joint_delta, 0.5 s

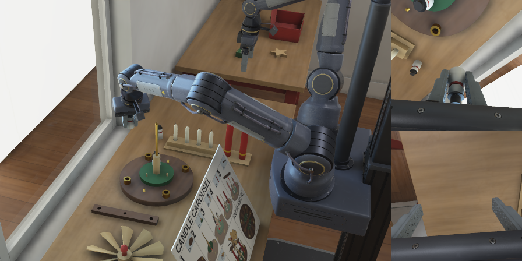R joints 9 4 -8 109 -21 62 -8, 360 -359 1013, 0 0 -100, 0 100 0, 110. L joints 3 59 26 58 -32 59 -33, 661 74 934, 18 -27 -94, 82 57 -1, 25. Torso joints 515. Base. Camera 98 1337 1873, 21 -79 -57, -96 -29 4

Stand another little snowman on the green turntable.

L579525560478503571221475 B500500500
